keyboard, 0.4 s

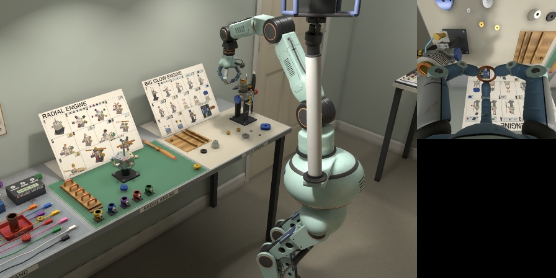R 109 813 2087, -1 100 1, -96 -1 -26, 32, tips 0 -24 133, 21 12 132, -21 11 133. Base. Camera 1871, 1 48 88, 100 -2 0

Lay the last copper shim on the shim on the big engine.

> d45 r50 w52 x15
